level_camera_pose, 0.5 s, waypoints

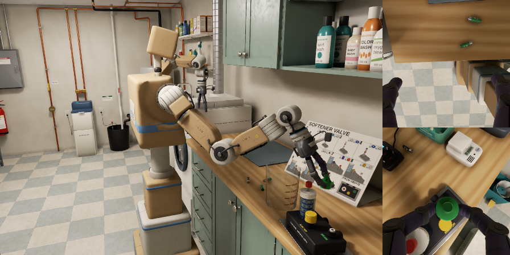R 414 409 835, 43 84 -33, -61 0 -79, 27, tips 0 -21 146, 0 23 146. L 63 367 1868, 0 100 0, 29 0 -96, 126, tips 0 75 146, 0 -74 147. Base. Camera 642, -1 26 97, 100 2 0
R604602459543584467439500421027t500500500i500500500 L516592717500600500529500404126t500500500i500500500 B500500500

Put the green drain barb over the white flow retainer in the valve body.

R604627456542584466436500423013t500511496i500483494
